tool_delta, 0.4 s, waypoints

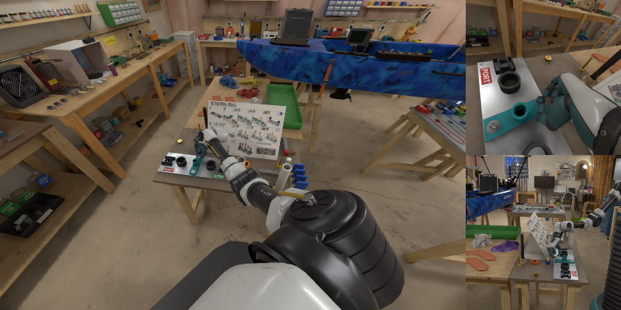R -196 648 601, -30 93 -22, -58 0 81, 6, tips 17 31 107, 18 61 108, 7 44 67, -10 41 59, -21 40 54. Base. Head -41 47. Camera 1546, 0 73 68, 100 0 0

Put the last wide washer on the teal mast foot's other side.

R495500503501487501496t500502499i500497498m500500499r500500500l500500500 B500500500 E501500
